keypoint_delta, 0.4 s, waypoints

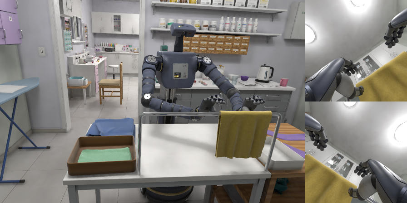R 339 303 863, 25 -3 -97, 7 -100 5, 47, tips 15 16 124, 21 77 126, 4 78 125, -12 78 122, -27 80 109. L 512 303 878, -3 -3 -100, 8 100 -3, 46, tips 15 -16 124, 21 -77 125, 4 -77 125, -13 -78 122, -27 -80 109. Base. Camera 614, 1 31 95, 100 -4 0

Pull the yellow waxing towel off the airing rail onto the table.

R505513441502475496500485506t500500500i500501500m500501500r500501500l500500500 L506512443500481497500481507t500500500i500499500m499500500r500500500l500500500 B500500500
